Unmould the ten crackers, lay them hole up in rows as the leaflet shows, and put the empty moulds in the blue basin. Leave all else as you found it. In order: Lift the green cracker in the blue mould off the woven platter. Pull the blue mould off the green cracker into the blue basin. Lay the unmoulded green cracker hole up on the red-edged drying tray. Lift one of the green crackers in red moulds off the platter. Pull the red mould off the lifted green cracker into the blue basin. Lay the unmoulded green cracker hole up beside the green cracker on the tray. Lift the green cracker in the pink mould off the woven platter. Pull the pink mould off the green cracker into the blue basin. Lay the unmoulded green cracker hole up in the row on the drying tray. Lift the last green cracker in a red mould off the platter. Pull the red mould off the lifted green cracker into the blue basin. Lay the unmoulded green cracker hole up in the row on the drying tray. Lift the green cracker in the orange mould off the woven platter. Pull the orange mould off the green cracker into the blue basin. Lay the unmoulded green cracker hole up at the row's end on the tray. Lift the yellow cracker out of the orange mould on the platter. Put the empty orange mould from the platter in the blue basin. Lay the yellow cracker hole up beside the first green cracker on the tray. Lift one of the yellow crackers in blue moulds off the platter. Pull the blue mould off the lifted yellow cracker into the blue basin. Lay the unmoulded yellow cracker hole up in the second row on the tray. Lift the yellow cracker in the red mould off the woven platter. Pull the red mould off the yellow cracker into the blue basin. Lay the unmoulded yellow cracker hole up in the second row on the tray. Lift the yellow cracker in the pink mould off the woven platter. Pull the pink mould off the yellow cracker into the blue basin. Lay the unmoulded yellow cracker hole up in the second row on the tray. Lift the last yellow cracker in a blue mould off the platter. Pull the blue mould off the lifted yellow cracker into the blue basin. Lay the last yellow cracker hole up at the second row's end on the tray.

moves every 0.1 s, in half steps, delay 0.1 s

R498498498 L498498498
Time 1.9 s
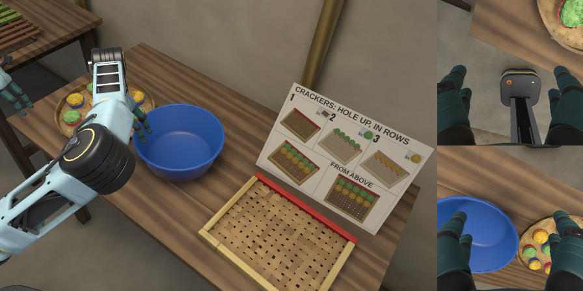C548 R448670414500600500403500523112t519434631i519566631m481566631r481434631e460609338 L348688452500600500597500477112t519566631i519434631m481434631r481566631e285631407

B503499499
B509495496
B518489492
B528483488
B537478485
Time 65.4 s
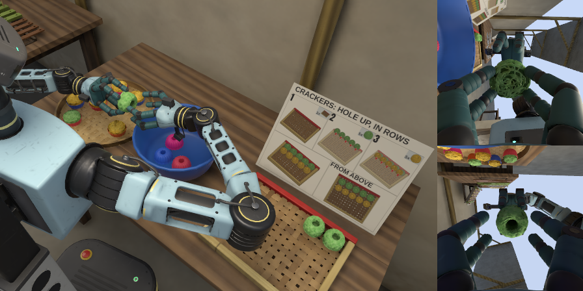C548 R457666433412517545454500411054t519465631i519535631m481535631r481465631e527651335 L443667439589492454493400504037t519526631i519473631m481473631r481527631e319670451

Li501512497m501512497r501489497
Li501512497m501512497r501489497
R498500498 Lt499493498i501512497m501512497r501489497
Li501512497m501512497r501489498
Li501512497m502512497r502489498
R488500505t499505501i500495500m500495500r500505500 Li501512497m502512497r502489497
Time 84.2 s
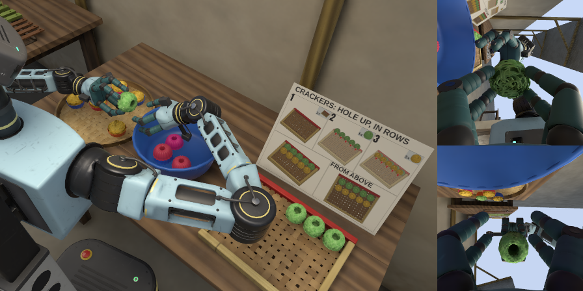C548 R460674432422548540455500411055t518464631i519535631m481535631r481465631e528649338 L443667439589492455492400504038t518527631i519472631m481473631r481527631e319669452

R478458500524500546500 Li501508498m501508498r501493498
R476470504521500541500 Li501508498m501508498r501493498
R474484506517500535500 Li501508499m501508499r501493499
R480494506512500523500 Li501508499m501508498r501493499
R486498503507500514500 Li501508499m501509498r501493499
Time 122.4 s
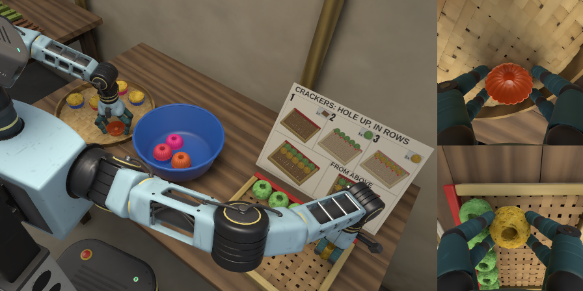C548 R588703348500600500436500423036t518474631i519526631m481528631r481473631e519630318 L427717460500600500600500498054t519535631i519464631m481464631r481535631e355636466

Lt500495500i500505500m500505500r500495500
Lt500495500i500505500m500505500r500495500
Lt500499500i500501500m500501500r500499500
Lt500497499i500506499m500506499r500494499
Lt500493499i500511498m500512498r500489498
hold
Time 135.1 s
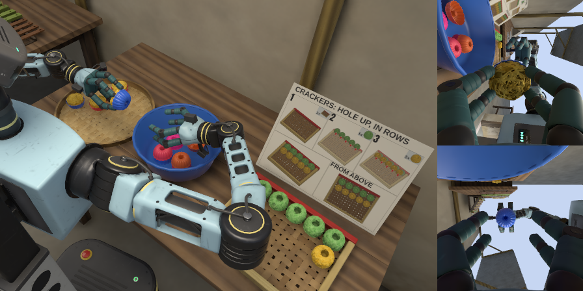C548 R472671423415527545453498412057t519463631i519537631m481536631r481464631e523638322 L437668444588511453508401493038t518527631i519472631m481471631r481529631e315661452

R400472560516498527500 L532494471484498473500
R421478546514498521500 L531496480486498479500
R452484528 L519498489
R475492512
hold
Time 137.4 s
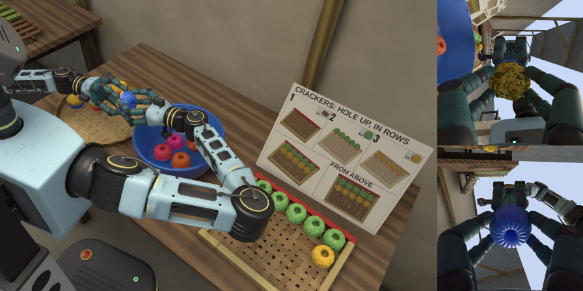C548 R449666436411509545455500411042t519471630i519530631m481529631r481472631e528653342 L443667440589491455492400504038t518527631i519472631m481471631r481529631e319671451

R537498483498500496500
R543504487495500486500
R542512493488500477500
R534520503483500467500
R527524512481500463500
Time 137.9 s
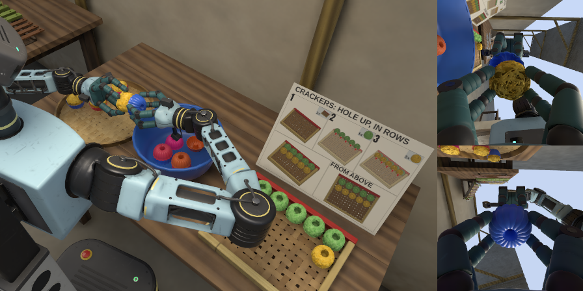C548 R457668434413521544455500411043t519471631i519530631m481529631r481471631e528649337 L443667439589491455492400504038t518527631i519472631m481471631r481529631e319671451

R523526516481500459500
R521526518479500457500
R521526518479500457500
R521526518479502457500
R521528518479502457500
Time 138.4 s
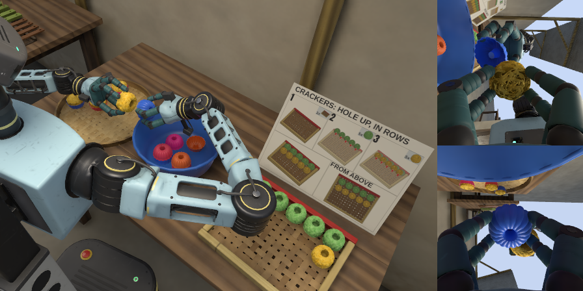C548 R462674438422549539455500411043t519470631i519530631m481529631r481471631e528649343 L443667440589491455492400504038t518527631i519472631m481471631r481529631e319671451

R519528519481502457500
R519528519481500457500
R519526519479500457500
R519526519479500457500
R519528519479500457500
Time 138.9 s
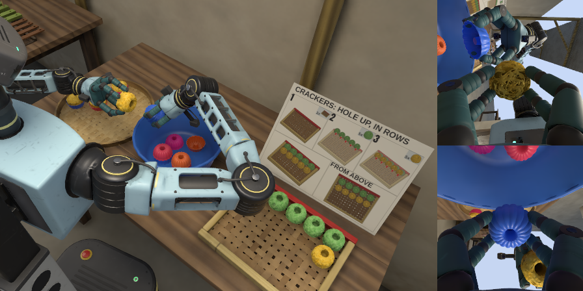C548 R468681442443577528455499411043t519470631i519530631m481529631r481471631e529649357 L443667440589491455492400504038t518527631i519472631m481471631r481529631e319671451

R519528519481500457500e491484567
R519528517479500457500
R519528517481500455500
R519530519479502456500
R519542519481500457500
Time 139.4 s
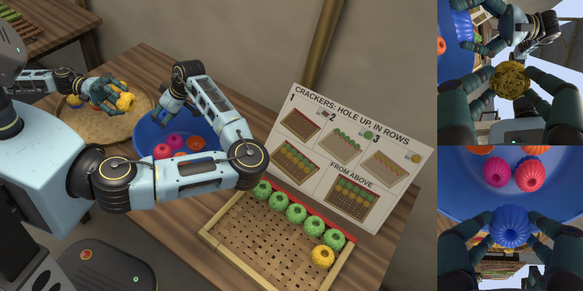C548 R472687446467593516455500411043t519470631i519530631m481529631r481471631e527646368 L443667440589491455492400504038t518527631i519472631m481471631r481529631e319671451

R517558519481500457500
R519586517481500459500
R517606517483500463500
R513606511488500473500
R506592506493500483500
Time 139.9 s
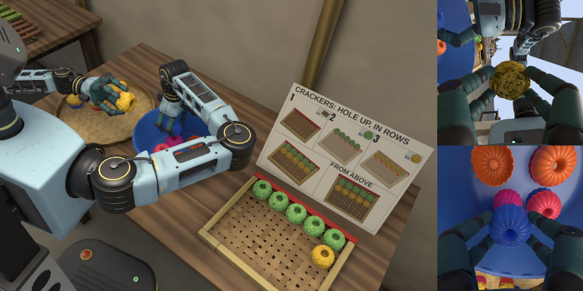C548 R477703450495600502455500411043t519470631i519530631m481529631r481471631e521647382 L443667440589491455492400504038t518527631i519472631m481471631r481529631e319671451

R502564500
R502538498
R500518498
hold
hold
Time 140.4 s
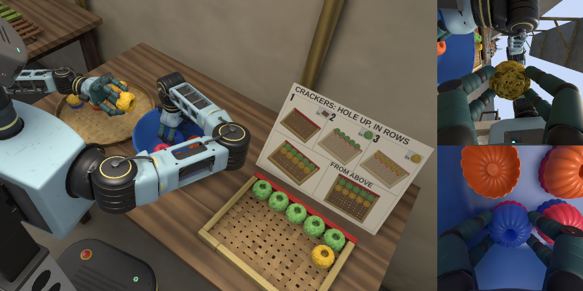C548 R478714450500600500455500411043t519470631i519530631m481529631r481471631e519651386 L443667440589491455492400504038t518527631i519472631m481471631r481529631e319671451

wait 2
Rt500504499i500494499m500494499r500507499
R500494498t500499500i500499500m500499500r500499500
R500484498t500498500i500502500m500502500r500498500
R498472498500500502500t500496500i500504500m500504500r500496500
R498450496505500508500t500496500i500504500m500504500r500496500
R496434494507500515500
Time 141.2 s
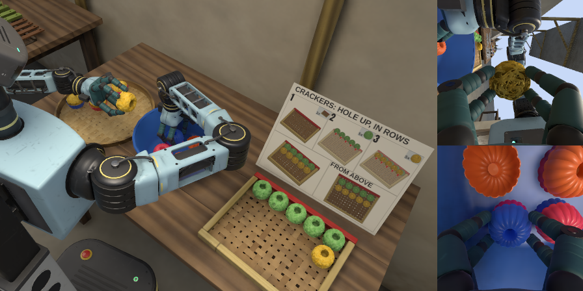C548 R478712450500600500455500411048t519468631i519532631m481531631r481468631e519651386 L443667440589491455492400504038t518527631i519472631m481471631r481529631e319671451

R495426490514500527500m500502500r500497500
R495430488519500537500t499499500m500502500
R495434486521500543500i500501500
R493438486521500544500e527498430
R489440483522500546500e523498430
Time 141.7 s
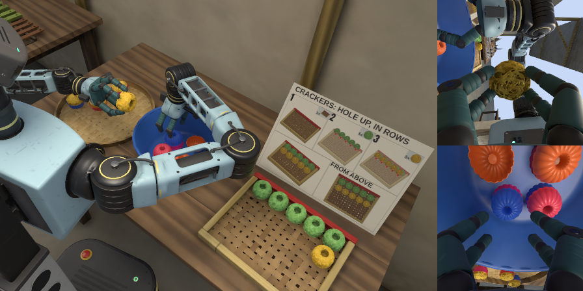C548 R477699449481598510454501411054t519465631i519535631m481535631r481465631e524648376 L443667440589491455492400504038t518527631i519472631m481471631r481529631e319671451

R482444479524500546500e520498426
R478448476524500546500
R474450472524500546500
R472454470522500546500
R469454468522500546500
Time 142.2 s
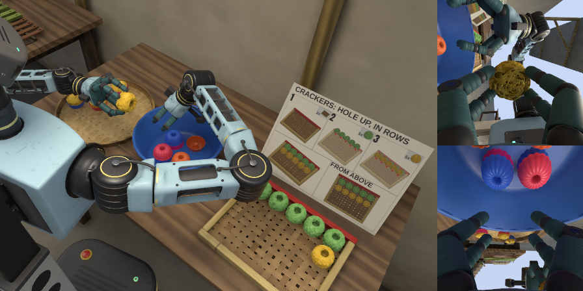C548 R472687445451583526454501411055t518464631i519535631m481535631r481465631e528648360 L443667440589491455492400504038t518527631i519472631m481471631r481529631e319671451

R469456468522500546500
R467456468524500546500
R468456470524498546500
R468456470524498546500
R467456468524498546500
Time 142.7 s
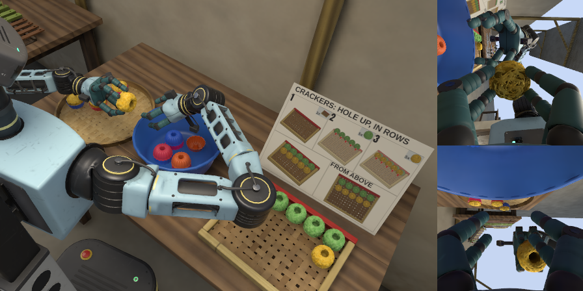C548 R465677439427557538454500411055t518464631i519535631m481535631r481465631e529649346 L443667440589491455492400504038t518527631i519472631m481471631r481529631e319671451

R468456470524500546500
R466460473522500546500
R464464479521500544500
R467476488519500539500
R472488498514500531500
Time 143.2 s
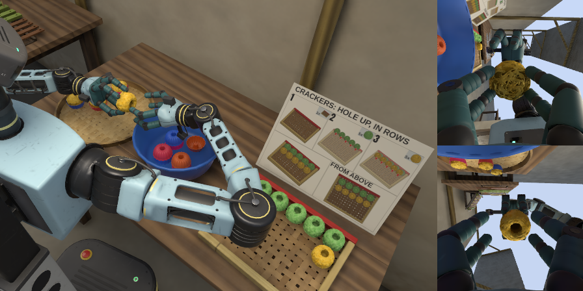C548 R458667434414524544455500411055t518464631i519535631m481535631r481465631e527648336 L443667439589491455492400504038t518527631i519472631m481471631r481529631e319671451

R480496504510500519500
hold
hold
Li500511498
hold
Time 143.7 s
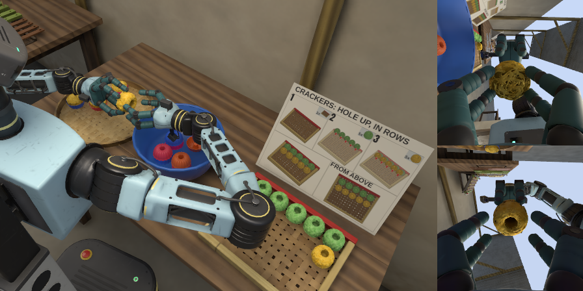C548 R455665434411509545454500411055t518464631i519535631m481535631r481465631e527651337 L443667440589491455492400504038t518527631i519472631m481471631r481529631e319671451

hold
R477502508t500505500i500495500m500495500r500505500
R459504517
R459504517t500505500i500495500m500495500r500505500
R475502510t500505500i500495500m500495500r500505500
Rt500505500i500495500m500495500r500505500
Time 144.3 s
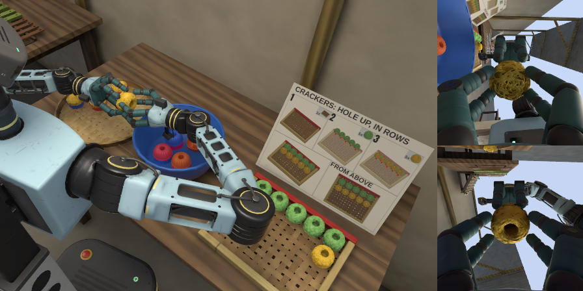C548 R450666436411509545455500411046t518469631i519531631m481531631r481469631e528653341 L443667440589491455492400504038t518527631i519472631m481471631r481529631e319671451

Rt500505500i500495500m500495500r500505500
Rt500499500i500495500m500495500r500505500
Rt500501500i500498500m500498500r500503500
Rt500505499i500493498m500493498r500507498
Rt500508499i500491498m500491498r500510498
hold
Rr500509498
Lt500496499i500506499m500507499r500493499
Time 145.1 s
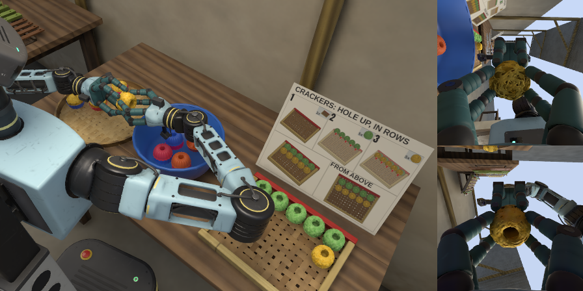C548 R449666436411509545454500411037t519473631i519527631m481526631r481474631e528654342 L443667440589491455492400504039t518527631i519472631m481471631r481529631e319671451

Lt500501500i500499500m500501500r500499500
R506500496 L492500501500500502500t500502500i500498500m500498500r500502500
R515500489498500498500 L482500505502500504500t500504500i500496500m500496500r500504500
R538504475495502492500 L471500512507500510500t500511500i500490500m500490500r500510500
R567510459491502485500 L457500519511502517500i500490500
R590516443486502477500 L454504526516504525500
R603520434482504471500t500506498i500490497m500490497r500510497 L454508532520504531500t500503500
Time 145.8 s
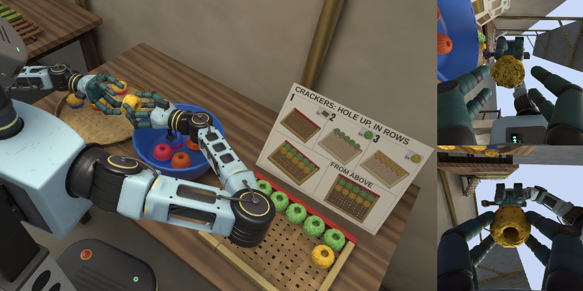C548 R454667433412513546454500411037t519473631i519527631m481526631r481474631e527650336 L439667442589497454497400501057t518537631i519464631m481463631r481537631e315667450

R609522429480504469500t500507498i500488497m500489497r500511497 L461514537523504534500
R611524429479504467500t500508498i500487497m500487497r500513497 L465520541523504536500
R613524429479504467500m500488497 L469524542523504536500
R613524429477504468500e468462446 L471524542523504536500
R613524427477504468500 L471524544523504536500
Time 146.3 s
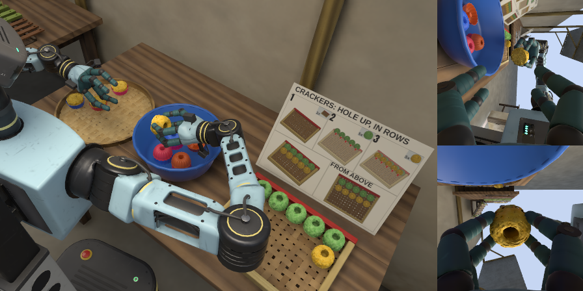C548 R477672419419537545450498413037t519474631i519527631m481526631r481474631e521637319 L431671449585525453520403486063t518540631i519460631m481460631r481540631e311656451

R613524427477502468500 L471524542523504536500
R611524427477502468500 L471526542523504536500
R611524427477504468500 L471524542523504534500
R611524429479504467500 L471524542523504534500
R611526429479504467500 L471524542523504536500
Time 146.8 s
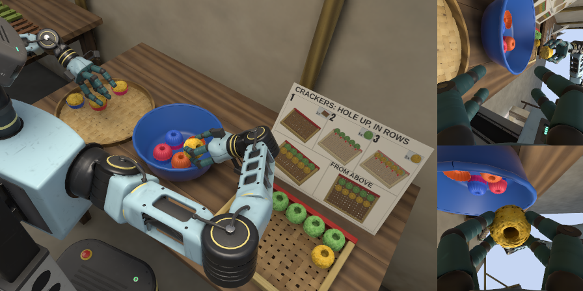C548 R501678404431561540447496415037t519474631i519527631m481526631r481474631e515630311 L425677459574553457543415470063t518540631i519460631m481460631r481540631e313650454

R611526427477504468500 L471526542525504536500
R613526427477504468500 L473526542525504536500
R613524427477504468500e496492498 L473526542523504536500
R611524429477504466500 L473524542523502536500e527474518
R611526429477504466500 L473526542523502536500
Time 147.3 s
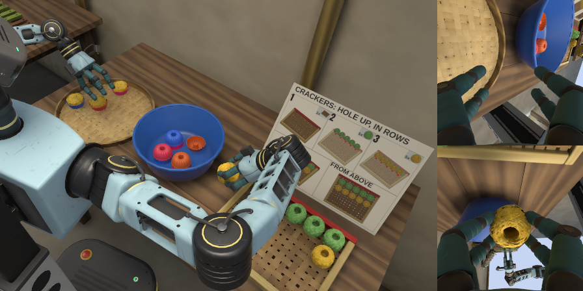C548 R528684388450581530443496418037t519474631i519526631m481526631r481474631e512626309 L418684469554578467563437454063t518540631i519460631m481460631r481540631e319646457

R611526429477504466500 L471526542525504536500
R611526429479504467500 L471526542523504536500
R611526429479504465500 L471526542523504534500
R611526429477504466500 L471526542523504534500
R611526427477504466500 L471526540525504534500
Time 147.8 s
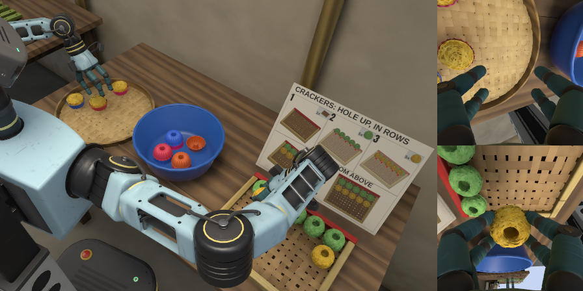C548 R549690374469593520440497420037t519474631i519526631m481526631r481474631e513625310 L413689478533592479574461445063t518540631i519460631m481460631r481540631e324642460

R607528430477504466500 L469536542525504536500
R603534434479504465500 L467552547523504536500
R584540445480504469500 L465564547521504533500
R557548464484504473500 L467568543518502527500
R529542480489502481500 L474554530513502519500
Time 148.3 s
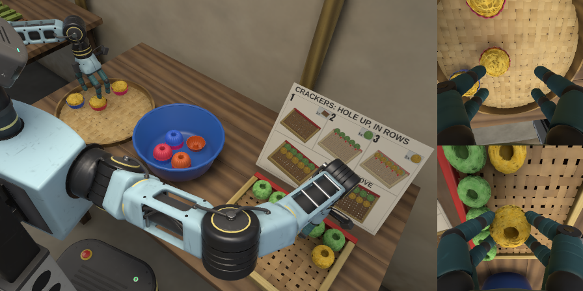C548 R572697360491599505437499422036t519474631i519526631m481526631r481474631e515626313 L406698488508599494578490439063t518540631i519460631m481460631r481540631e330641462

R509526491 L483532515
R502510496498500494500t500506498i501489497m501490497r501510497
Rt500505499i501491498m501492498r501508498
Ri501491498m501492498r501508498
Rr501509498
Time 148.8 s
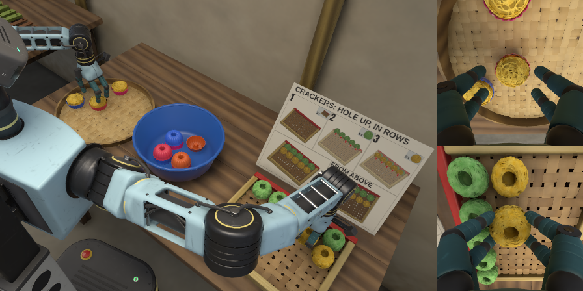C548 R576702357500600500436500423037t519474631i519527631m481526631r481474631e516626314 L403706492500600500578500438063t518540631i519460631m481460631r481540631e332643463

R498500500r501509498 L500502498t500495500i500505500m500505500r500495500
R498512500 L500514498
R498526500 L500530498t500495500i500505500m500505500r500495500
R498540500 L500540498t500495500i500505500m500505500r500495500
R498546500 L500542498t500495500i500505500m500505500r500495500
R498540500 L498530498t500495500i500505500m500505500r500495500
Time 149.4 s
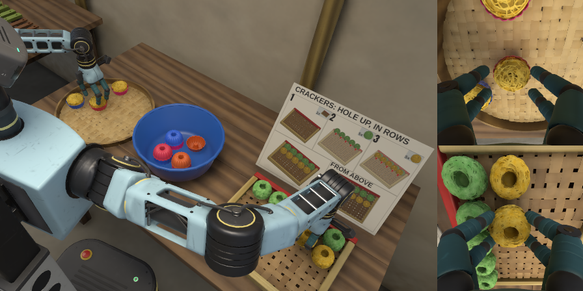C548 R576706358500600500436500423037t519473631i519527631m481526631r481474631e517627315 L403709492500600500578500438052t518534631i519466631m481465631r481535631e333644463

R498528498 Lt500495500i500505500m500505500r500495500
R496518498 Lt500495500i500505500m500505500r500495500
R496514498 Lt500495500i500505500m500505500r500495500
R496510500 L498500498t501500500i500501500m500501500r500499500
R498506500 Lt500497499i500506499m500506499r500494499
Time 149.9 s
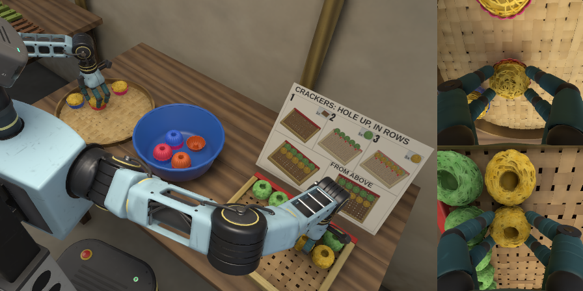C548 R576713358500600500436500423037t519473631i519527631m481526631r481474631e518629316 L403713492500600500578500438040t518527631i519471631m481471631r481529631e333646463

Lt500494498i500511497m500511497r500489497
R498500498 Lt500491498i500514496m500514496r500486496
Li500513497
Lt500494499i500510498m500511498r500490498
hold
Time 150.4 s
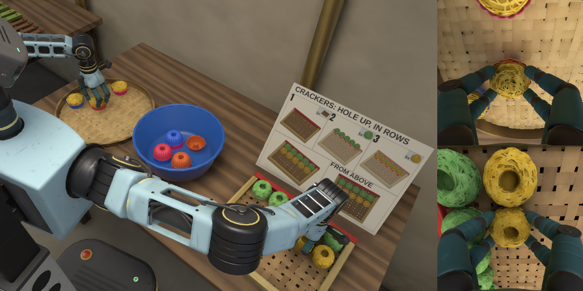C548 R576714358500600500436500423037t519473631i519527631m481526631r481474631e518629316 L403713491500600500578500438036t519526630i519473631m481473631r481527631e333646463

R498498500
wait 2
Rt499505499i501491498m501492499r501509498
R498496500i501491498m501492499r501509498
Ri501491498m501492498r501509498
Ri501491498m501492498r501509498
R498498500i501491498m501492498r501509498
Ri501491498m501492498r501509498
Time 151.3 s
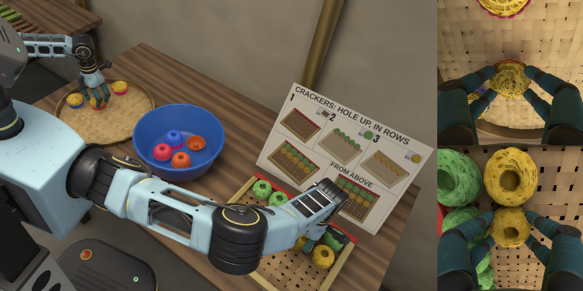C548 R576714358500600500436500423037t518473631i519527631m481526631r481474631e518629316 L403713491500600500578500438037t519526631i519473631m481473631r481527631e333646463

Ri501491498m501492498r501509498
Rt500503500i501496499m501496499r501504499 L498492500
R496496498t501500500i500501500m500500501r500500501 L498478500500500498500
R496490496t500498500i500502500m500502500r500498500 L498454498495498492500e488480499
R496482496t500496500i500504500m500504500r500496500e498500494 L501428492491498485500
R492462499502500504500t499491500i500509500m500509499r500490499 L507420485486498477500
R484436505507498512500t500492500m500508500 L514428477482498471500
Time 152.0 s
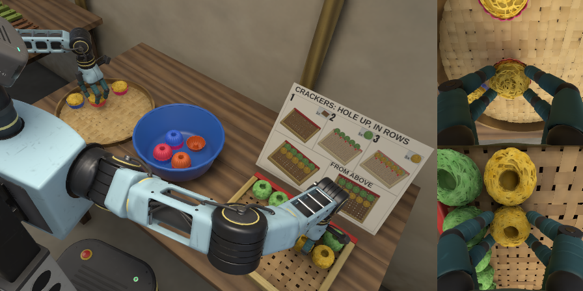C548 R576713358500600500436500423042t519471631i519529631m481529631r481472631e518629316 L404707491504600498578496438037t519526631i519473631m481473631r481527631e331643463

R465426519514498521500t500495500r500494500 L520442470479496467500t499492498i501512497m501512497r501488497
R439432537518496527500i500502500r500498500 L521452466477496466500i501512497m501512497r501488497
R412446553520496531500 L523456462477496466500i501512497m501512497r501488497
R396456562521496533500 L525460458477496468500i501512497r501488497
R387462567521496535500 L527464456479496467500
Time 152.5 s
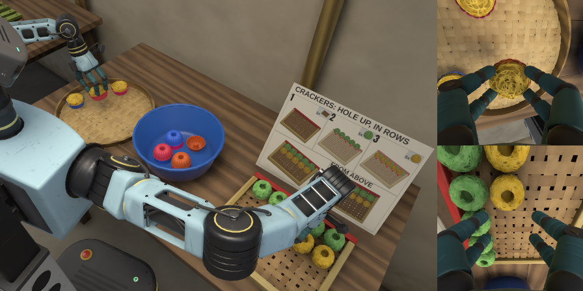C548 R567700363487599509438499422056t519464631i519536631m481536631r481463631e515626313 L408694485526595484576470442036t519526630i519473631m481473631r481527631e325643460

R385464569521494535500 L527468454479496465500
R385464571523494534500e493506488 L527470454479496465500
R385464571523494534500e495508490 L526472452477496466500
R385466569523496534500e497512492 L528472452477498466500
R385466569523496534500 L528472452477498466500
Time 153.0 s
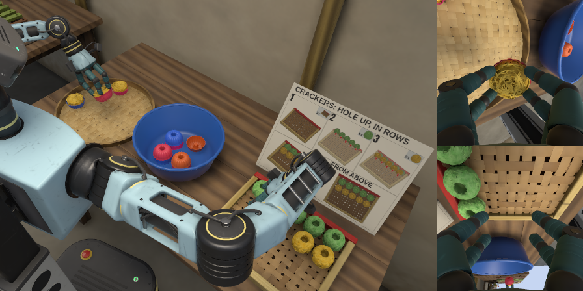C548 R544693378464591522441497419056t519464631i519536631m481536631r481463631e513626310 L415687475548583472567444451036t519526630i519473631m481473631r481527631e319645458

R385466569523496534500 L529470454479496465500
R383466569523496534500 L526472452479496467500
R383466569521496535500 L526472452479496467500
R383466571521494535500 L528472452477498466500
R385466571523494534500 L528472452477498466500
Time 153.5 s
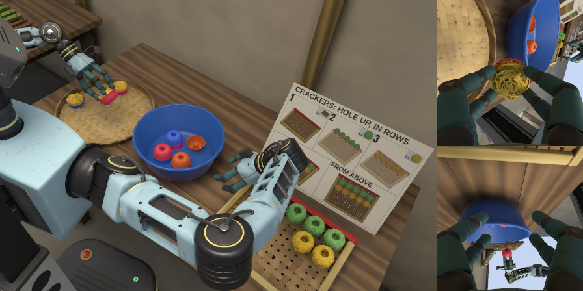C548 R519685393444575534445496417056t519464631i519536631m481536631r481463631e513628309 L422681465566564462552423463036t519526630i519473631m481473631r481527631e315649455

R385466571523496534500 L528472452477496466500e487516489
R385468569523496534500 L528472452479496465500
R383466569523496534500 L528472452479496465500
R385468569523496534500 L528472452479496465500
R385468571523496534500 L530472452479496467500
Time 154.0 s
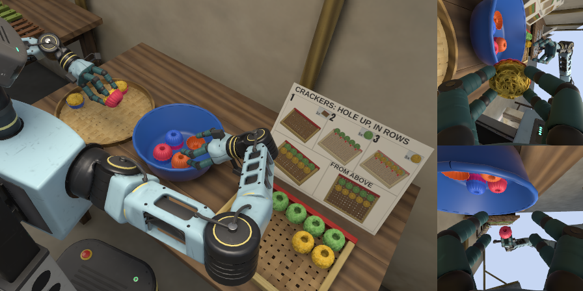C548 R496678408427554541449496414056t519464631i519536631m481536631r481463631e517632313 L429675455580539455532408477036t519526630i519473631m481473631r481527631e313653453

R385468571521496535500 L530472450477496468500i501512497m501513496r501488497
R383466571521496533500 L530474452477496466500
R383466569521498533500 L535478453479496465500
R383466569523498532500 L541482459479498465500
R392470562520498531500 L541490465482498469500
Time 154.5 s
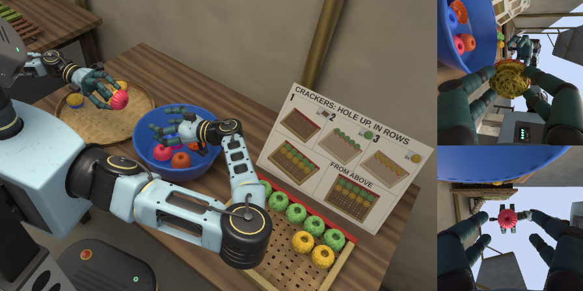C548 R472671423415529545453498412056t519464631i519536631m481536631r481463631e524641324 L436669445588512453509401493036t519526630i519473631m481473631r481527631e313660451

R412474551516498527500 L538494473484498475500
R436480535511498519500 L527496482489498483500
L513498491493498490500
Li501512497m501513497r501488497
hold
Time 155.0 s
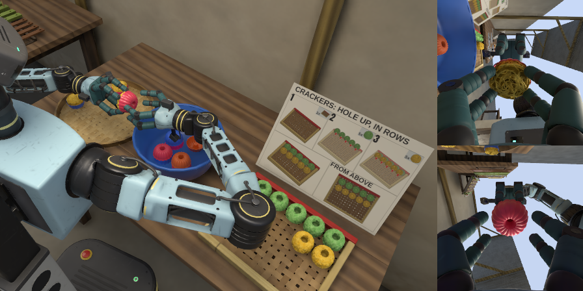C548 R455665434411509545455500411056t519464631i519536631m481536631r481463631e527650337 L443667440589492454493400504036t519526630i519473631m481473631r481527631e319671451

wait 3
R498500498
hold
hold
R477504508t500505500i500495500m500495500r500505500 Li501512497m501513496r501488497
R459506517e505516534 Li501512497m501513496r501488497
R459506517t500505500i500495500m500495500r500505500e505514534 Li501512497m501513497r501488497
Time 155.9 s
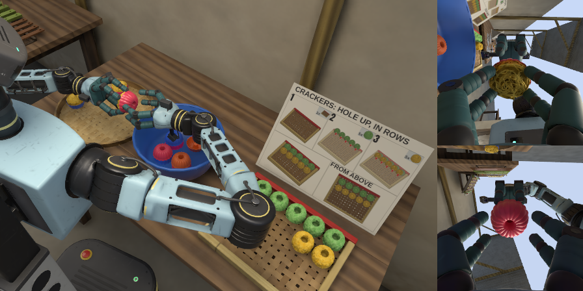C548 R453666434411509545455500411052t519466631i519534631m481535631r481465631e528652339 L443667439589492455493400504036t519526630i519473631m481473631r481527631e319671451

Rt500505500i500495500m500495500r500505500 Li501512497m501512497r501488497
Rt500500501i500495500m500499500r500501500 Lt500495499i501507498m501508498r501493498
Rt500501500i500499500 Li501509498m501510498r501491498
Rt500504499i500495499m500494499r500506499 L502498496t500494499i501510498m501511498r501490498
Rt500508498i500491498m500489498r500512498 Lt499493499i501512498m501513497r501488498
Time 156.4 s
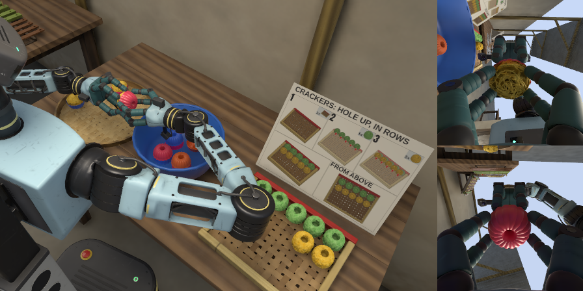C548 R449666436411509545455500411047t519467632i519530631m481532631r481468631e528652342 L443667440589492455493400504037t519526630i519473630m481473631r481527631e319671451

Rt500510498i500487497m500485497r500515497 Li501512498m501513497r501488498
Li501512497m501513497r501488497
Li501512497m501513497r501489497
Li501512497m501513497r501489497
R500498498 Li501512497m501513497r501489497
R502498496 Li501512497m501513497r501489497
R513498491 Lt500492498i501512497m501513497r501489497
R529498484500500498500 Lt500494499i501510498m501511498r501491498
R539502481495500490500 Lt500495499i501507499m501508498r501493499
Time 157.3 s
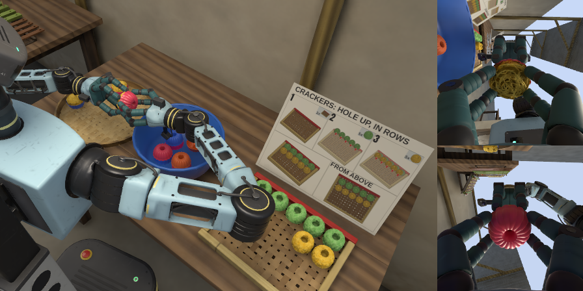C548 R450666436411509545455500411044t519469631i519529631m481531631r481470631e528652340 L443667440589492455493400504036t519526631i519473631m481473631r481526631e319671451

R539508481490500481500 Li501508499m501508498r501493499
R531516488486500469500 Li501508498m501508498r501493498
R522522494481500461500 Li501508498m501509498r501492498
R516526499479500456500 Li501508498m501509498r501492498
R512528501476500454500 Li501508498m501509498r501493498
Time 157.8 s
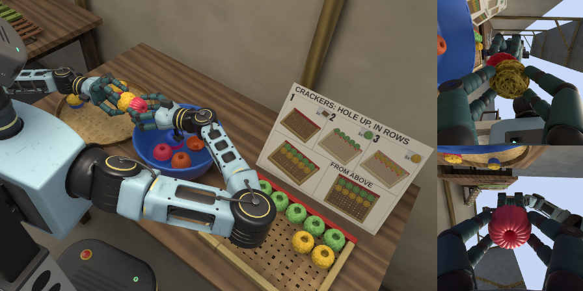C548 R457669433414525544455500411044t519469631i519529631m481531631r481469631e528648336 L443667439589492455493400504037t519526631i519473631m481473631r481527631e319671451

R512528501476500454500 Li501508498m501509498r501493498
R512528501476500454500 Li501508498m501509498r501493498
R512528501476502454500 Li501508498m501509498r501492499
R510528501478502454500 Li502508498m502509498r502492499
R510528501478502454500 Li502508498m502509498r502492499
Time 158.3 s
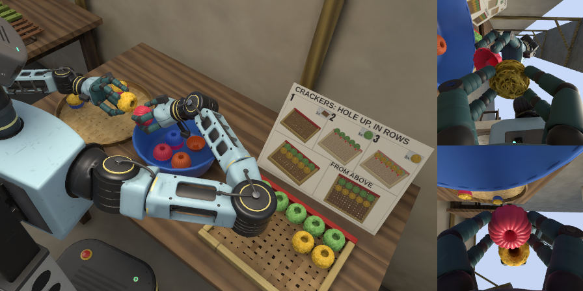C548 R460676433427558536455500411044t519469631i519529631m481531631r481469631e529648342 L443667439589492455493400504037t519526631i519473631m481473631r481527631e319671451

R510530501478500454500 Li502508498m502509498r502492498
R510530503476500454500 Li502508498m502509498r502492498
R510530501476500454500 Li502508498m502509498r502492498
R508530501476500454500 Li502508498m502509498r502493498
R508530501478500454500e492486575 Li502508498m502509498r502493498
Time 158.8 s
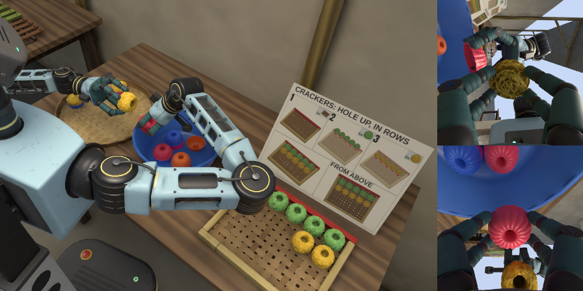C548 R463683433451584524455500411044t519469631i519529631m481531631r481469631e529647355 L443667439589492455493400504037t519526631i519473631m481473631r481527631e319671451

R508532501478500454500 Li502508498m502509498r502493498
R510536501478500454500 Li502508499m502508499r502493499
R514554503479500456500 Li502508499m502508498r502493499
R518578503479500457500 Li502508499m502509498r502493499
R520592500481500463500 Li502508498m502509498r502493499
